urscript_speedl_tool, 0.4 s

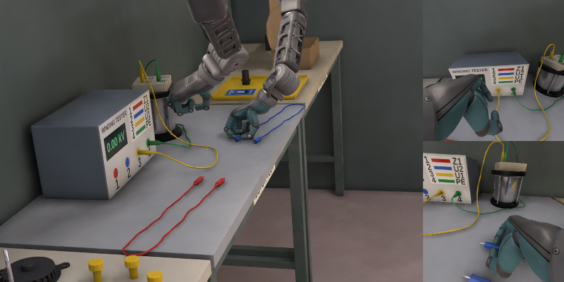R 22 647 1945, -24 87 -43, -87 0 49, 1, tips 19 35 105, 19 57 107, 7 43 67, -10 41 59. L -96 478 1708, -1 88 48, 100 1 1, 12, tips 18 -27 107, 17 -66 108, 7 -44 74, -10 -40 66. Base. Camera 1422, -3 31 95, 100 9 0

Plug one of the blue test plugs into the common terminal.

speedl(in_tool([0.045, 0.004, -0.083, -0.06, -0.03, -0.19]), a=5) # right
rq_move(255) # right
set_thumb([0.001, 0.006, -0.001]) # right
set_index([0.001, -0.007, 0.000]) # right
set_middle([0.000, 0.003, -0.006]) # right
set_ring([0.000, 0.004, -0.007]) # right
speedl(in_tool([0.000, 0.000, 0.000, 0.00, 0.00, 0.00]), a=5) # left
rq_move(222) # left
set_thumb([0.000, 0.000, 0.000]) # left
set_index([0.000, 0.000, 0.000]) # left
set_middle([0.000, 0.000, 0.000]) # left
set_ring([0.000, 0.000, 0.000]) # left
set_base([0.000, 0.000, 0.000])
